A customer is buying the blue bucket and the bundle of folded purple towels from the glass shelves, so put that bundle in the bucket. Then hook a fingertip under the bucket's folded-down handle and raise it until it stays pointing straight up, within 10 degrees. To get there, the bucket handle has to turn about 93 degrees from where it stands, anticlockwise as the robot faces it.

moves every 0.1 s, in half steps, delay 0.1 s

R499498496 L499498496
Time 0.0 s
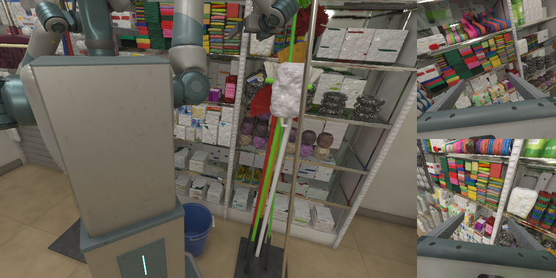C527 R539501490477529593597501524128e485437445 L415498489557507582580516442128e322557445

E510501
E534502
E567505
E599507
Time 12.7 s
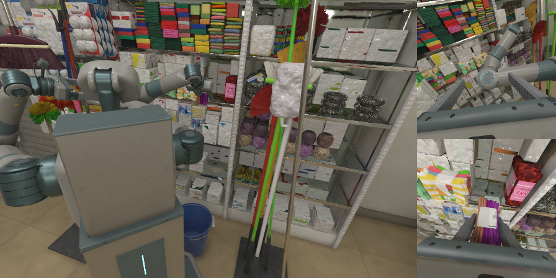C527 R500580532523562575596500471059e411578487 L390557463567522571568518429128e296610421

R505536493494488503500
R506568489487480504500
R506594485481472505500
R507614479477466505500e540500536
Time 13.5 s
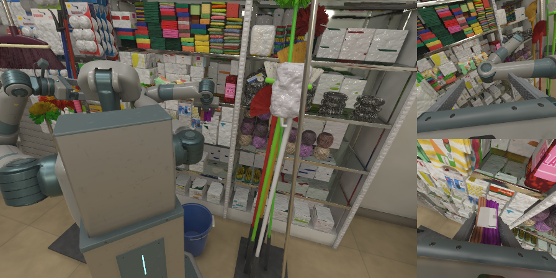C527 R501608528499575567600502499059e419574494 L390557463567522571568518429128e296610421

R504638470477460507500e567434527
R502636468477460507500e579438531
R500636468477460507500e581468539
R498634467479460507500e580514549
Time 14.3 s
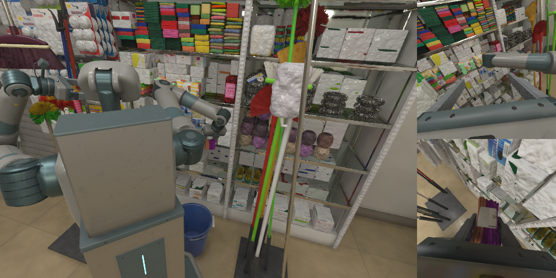C527 R502654518468586539590515541059e444566507 L390557463567522571568518429128e296610421

R497632463485464506500e543598536
R495632463489466507500
R493632463489466505500
R491632462491466505500
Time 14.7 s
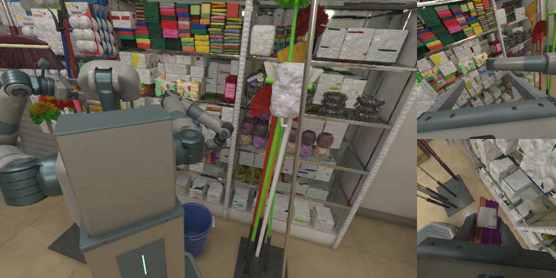C527 R501676513458587524579522557059e454581514 L390557463567522571568518429128e296610421

R489630462493468505500
R487630460495470503500
R485628460498470502500
R481628459502472500500e489626478
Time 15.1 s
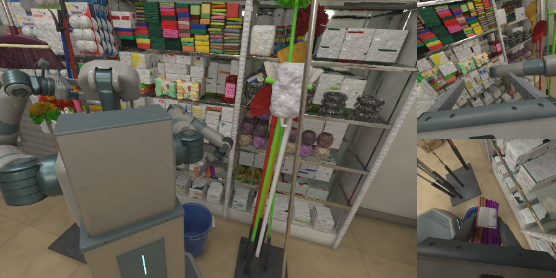C527 R499698507452587512566527570059e457601515 L390557463567522571568518429128e296610421

R477626459504472501500e483618474
R473626458506476499500e480610469
R469624457511478495500e464616453
R464622457513482492500e433636426
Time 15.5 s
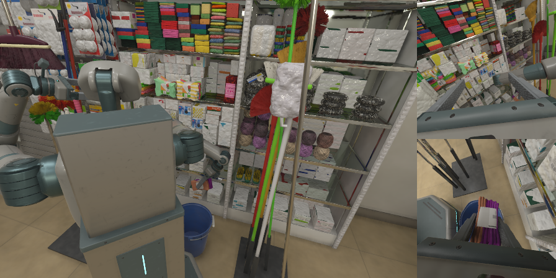C527 R495719500450587506555526580059e456620512 L390557463567522571568518429128e296610421

R458618454518484488500e409652395
R452612455522488485500e399636383
R447600456526492483500e404600390
R455578464526498483500e417570402
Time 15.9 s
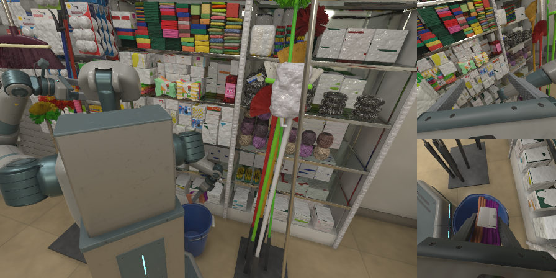C527 R488739493455589510548514586059e444643498 L390557463567522571568518429128e296610421

R463556473522500485500e429550414
R478530483e452532441
R489514492
hold
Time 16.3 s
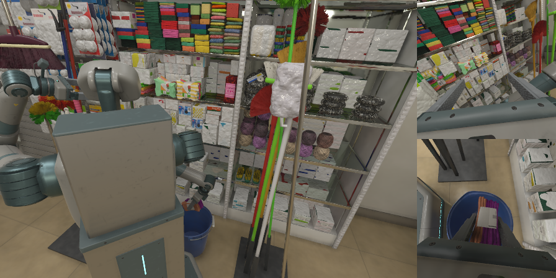C527 R482748489462590520548501587059e432653483 L390557463567522571568518429128e296610421

hold
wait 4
R498498502
hold
hold
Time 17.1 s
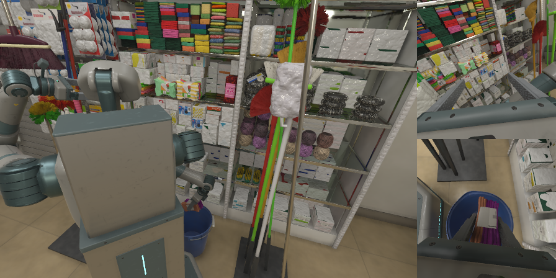C527 R482749489462590521548500587059e431654482 L390557463567522571568518429128e296610421

hold
hold
R496516497499500496500
R493538495497500492500
R487572490494500487500
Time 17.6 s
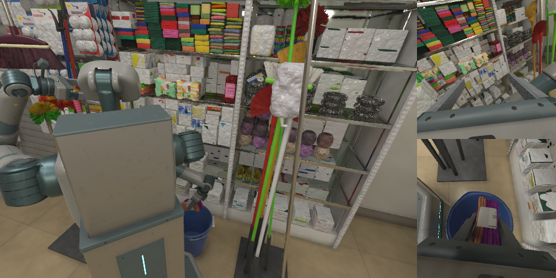C527 R482749489463591521548500587059e430654482 L390557463567522571568518429128e296610421

R484598486490500483500e475518460
R484620486489500480500e479524459
R482630487491500481500e490532458
R487636492492500485500e509544461
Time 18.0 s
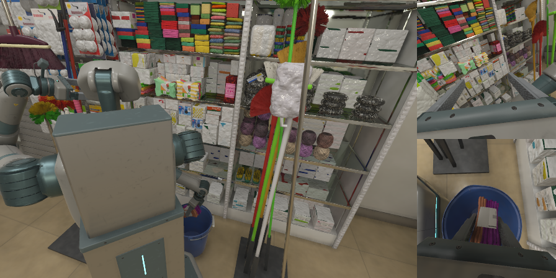C527 R479764487470594516548500588059e427657476 L390557463567522571568518429128e296610421

R489638494495500489500e527554465
R494638497e545562470
R496638499e558566472
R498636502e566576457
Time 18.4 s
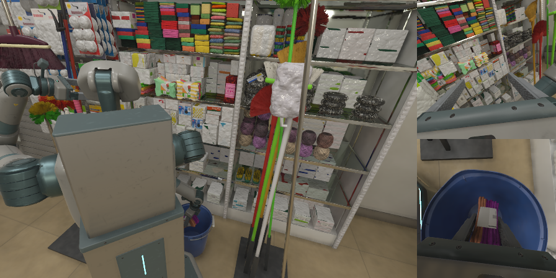C527 R477787486477597512548501588059e430665470 L390557463567522571568518429128e296610421

R498634502e572580445
R498622500e574572449
R498606498e574560462
R500588498e572548474
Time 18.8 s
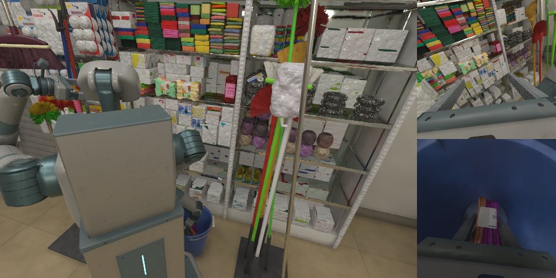C527 R477809487477597512548501588059e442678463 L390557463567522571568518429128e296610421

R505574497
R511560493
R515550490
R517544490
